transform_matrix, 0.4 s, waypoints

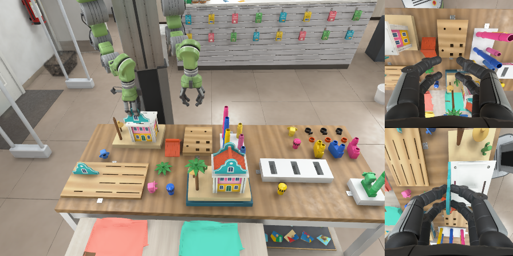R 471 -81 237, 9 -3 -100, -96 26 -10, 0, tips 19 -7 146, 18 8 146, -18 8 146, -18 -7 146. L 528 203 297, 1 0 -100, 26 96 0, 28, tips 18 22 146, 18 -22 146, -18 -22 147, -18 22 146. Base. Camera 1449 51 986, -73 11 -68, 19 98 -4
right matrix: -0.261 -0.961 0.091 0.471 -0.965 0.259 -0.030 -0.081 0.005 -0.095 -0.995 0.237; gripper: 0.000; thumb: 0.019 -0.007 0.146; index: 0.018 0.008 0.146; middle: -0.018 0.008 0.146; ring: -0.018 -0.007 0.146
left matrix: -0.964 0.265 0.006 0.528 0.265 0.964 -0.001 0.203 -0.006 0.000 -1.000 0.297; gripper: 0.028; thumb: 0.018 0.022 0.146; index: 0.018 -0.022 0.146; middle: -0.018 -0.022 0.147; ring: -0.018 0.022 0.146
base: 0.000 0.000 0.000

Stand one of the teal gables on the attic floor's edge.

right matrix: -0.260 -0.961 0.089 0.466 -0.966 0.259 -0.027 -0.067 0.003 -0.093 -0.996 0.229; thumb: 0.019 0.006 0.139; index: 0.018 -0.015 0.134; middle: -0.018 -0.017 0.133; ring: -0.018 0.016 0.133
left matrix: -0.964 0.264 0.005 0.529 0.264 0.964 -0.006 0.204 -0.007 -0.004 -1.000 0.297; middle: -0.018 -0.021 0.146
